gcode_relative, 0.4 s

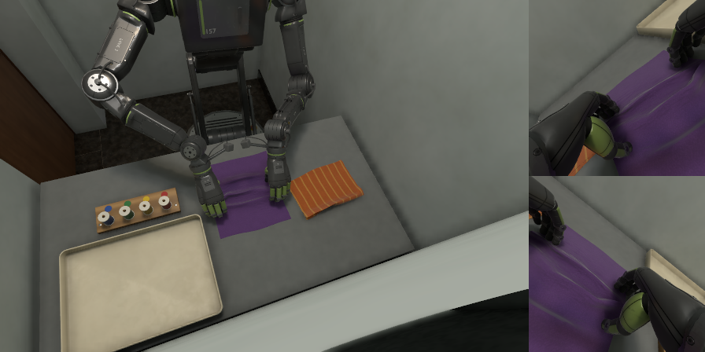R 594 -124 798, 6 9 -99, 99 14 7, 62, tips 16 6 124, 21 83 126, 4 84 125, -12 82 121, -28 84 109. L 582 61 797, 6 -7 -100, -100 2 -6, 61, tips 17 -8 124, 21 -84 125, 4 -84 125, -13 -85 121, -28 -87 109. Base. Camera 951 -137 1703, -42 19 -89, 25 97 9

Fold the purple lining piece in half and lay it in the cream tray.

T1 G91 G1 X0.4 Y-0.1 Z0.1 A0.0 B0.0 C0.0 S47.8
T1 M100 (thumb) -0.9 1.7 0.1
T2 G91 G1 X1.0 Y0.4 Z0.1 A0.0 B0.0 C0.0 S44.0
T2 M100 (thumb) -1.4 -1.3 0.0
